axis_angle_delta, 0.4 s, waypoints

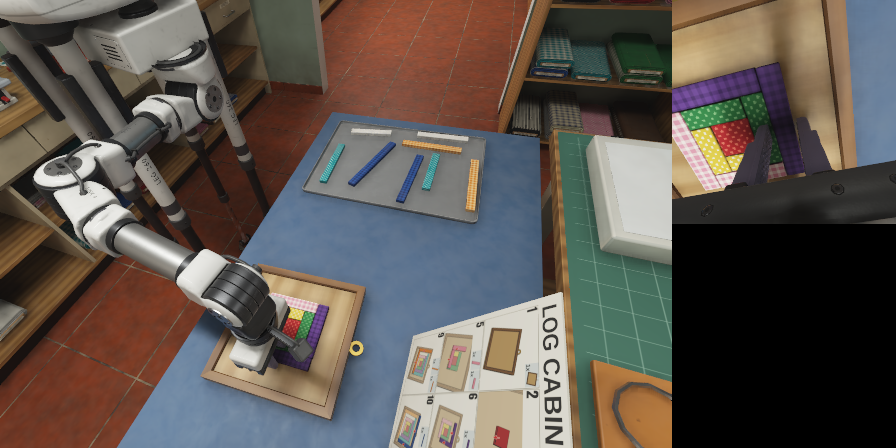R 712 -344 39, 0 0 -100, 26 -96 0, 28. Base. Camera 958 -429 638, -40 50 -77, 84 54 -9

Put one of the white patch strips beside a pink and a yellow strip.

position: 0.0 0.1 0.8; gripper: 3.2
